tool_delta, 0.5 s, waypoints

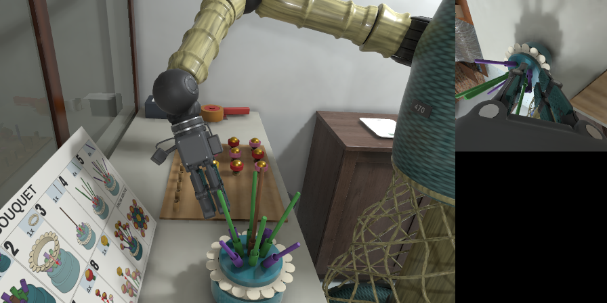R -1 377 513, 38 86 -35, 4 36 93, 24. Base. Camera 1324, 3 45 89, 100 -6 0

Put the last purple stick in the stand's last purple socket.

R500500481500500500502 B500500500
